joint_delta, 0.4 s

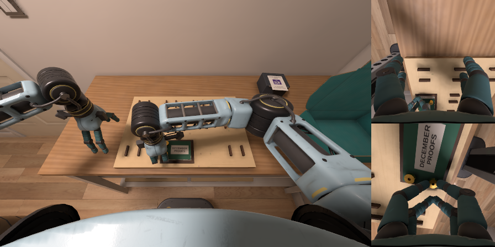R joints 74 0 -89 101 -105 94 87, 309 96 57, -1 0 -100, -97 -23 1, 11, tips 18 -13 130, 19 14 130, -19 5 130, -19 -5 130. L joints 91 80 -92 129 -91 89 48, 368 294 110, 0 0 -100, 100 -1 0, 112, tips 19 65 131, 19 -65 131, -19 -66 131, -19 65 131. Torso joints 692. Base. Head 0 56. Camera 124 2 539, 56 0 -83, 0 -100 0

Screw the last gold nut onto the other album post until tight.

R495497505493496505571489t501521490i499466479m500470479r500530479 L500501500500500500499500t500500500i500500500m500499500r500500500 B500500500
